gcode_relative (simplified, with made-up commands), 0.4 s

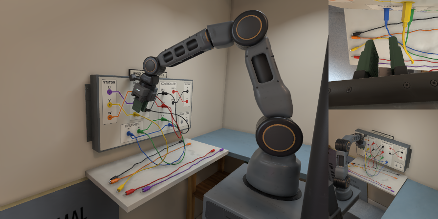R 544 140 271, 41 8 -91, 22 -98 1, 21. Base. Camera -62 615 378, 69 -71 -15, -72 -70 3

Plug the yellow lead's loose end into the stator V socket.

G91 G1 X-32.7 Y24.9 Z-22.0 A-0.1 B0.2 C16.2 S20.7
